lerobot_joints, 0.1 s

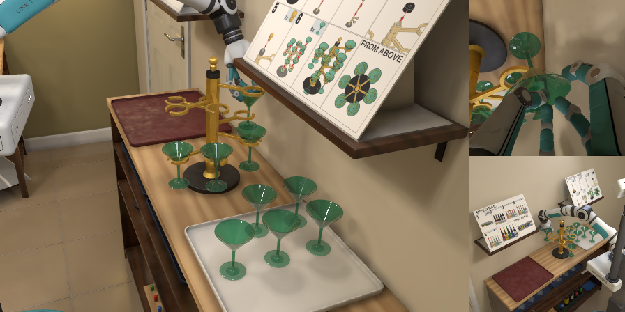R joints -22 51 64 -33 60 88, 773 166 1106, 32 -38 -87, 56 -66 50, 13, tips 0 -6 146, 43 -15 147, 11 15 147, -11 15 147, -47 -15 147. Torso joints 808. Base. Camera 417 -1045 1587, 21 85 -49, 97 -23 4
{"j1.pos": -22.4, "j2.pos": 51.5, "j3.pos": 63.9, "j4.pos": -33.5, "j5.pos": 59.6, "j6.pos": 88.2, "grip.pos": 8, "thumb_x.pos": 0.0, "thumb_y.pos": -6.5, "thumb_z.pos": 145.9, "index_x.pos": 42.7, "index_y.pos": -14.8, "index_z.pos": 146.8, "middle_x.pos": 10.7, "middle_y.pos": 15.4, "middle_z.pos": 147.0, "ring_x.pos": -10.9, "ring_y.pos": 15.0, "ring_z.pos": 146.9, "little_x.pos": -47.4, "little_y.pos": -15.1, "little_z.pos": 147.2, "t1.pos": 807.6, "forward.pos": 0.0, "left.pos": 0.0, "turn_left.pos": 0.0}

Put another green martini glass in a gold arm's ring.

{"j1.pos": -21.2, "j2.pos": 51.3, "j3.pos": 64.2, "j4.pos": -33.5, "j5.pos": 58.9, "j6.pos": 87.2, "grip.pos": 8, "thumb_x.pos": 0.0, "thumb_y.pos": -6.3, "thumb_z.pos": 145.8, "index_x.pos": 38.5, "index_y.pos": -14.0, "index_z.pos": 146.0, "middle_x.pos": 11.3, "middle_y.pos": 16.0, "middle_z.pos": 147.5, "ring_x.pos": -11.5, "ring_y.pos": 15.6, "ring_z.pos": 147.4, "little_x.pos": -43.5, "little_y.pos": -14.4, "little_z.pos": 146.7, "t1.pos": 807.6, "forward.pos": 0.2, "left.pos": -0.1, "turn_left.pos": 0.0}
